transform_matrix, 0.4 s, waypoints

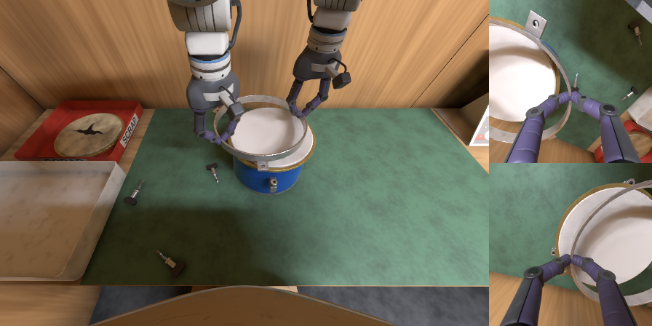R 479 -142 183, 0 1 -100, -25 97 1, 0, tips 0 -5 145, 0 7 146. L 393 50 184, 1 1 -100, -54 84 0, 0, tips 0 6 144, 0 -6 145. Base. Head 0 53. Camera 104 -4 484, 59 0 -80, 0 -100 0
right matrix: -0.968 -0.252 0.003 0.479 -0.252 0.968 0.009 -0.142 -0.006 0.008 -1.000 0.183; gripper: 0.000; thumb: 0.000 -0.005 0.145; index: 0.000 0.007 0.146
left matrix: -0.839 -0.543 0.010 0.393 -0.543 0.839 0.012 0.050 -0.015 0.005 -1.000 0.184; gripper: 0.000; thumb: 0.000 0.006 0.144; index: 0.000 -0.006 0.145
base: 0.000 0.000 0.000
head: 0.002 0.930

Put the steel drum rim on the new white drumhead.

right matrix: -0.967 -0.253 0.005 0.478 -0.253 0.967 0.008 -0.139 -0.007 0.006 -1.000 0.184; thumb: 0.000 0.032 0.116; index: 0.000 -0.042 0.098
left matrix: -0.843 -0.538 0.011 0.392 -0.538 0.843 0.008 0.051 -0.014 0.000 -1.000 0.184; thumb: 0.000 -0.029 0.116; index: 0.000 0.043 0.097
base: 0.000 -0.033 0.001
head: 0.004 0.930
